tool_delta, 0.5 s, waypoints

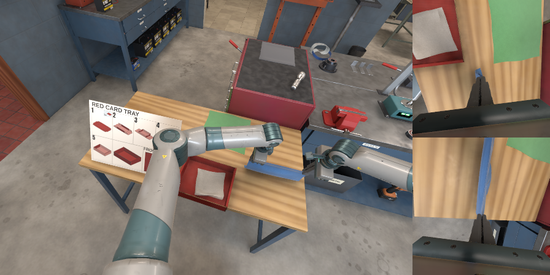R 515 736 420, 6 97 25, 24 -25 94, 2. L 278 737 480, 7 97 24, 25 -25 94, 2. Base. Camera 1650, 6 78 62, 100 -8 0

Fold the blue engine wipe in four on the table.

R500409542470501500501 L500410542471500500500 B500500500
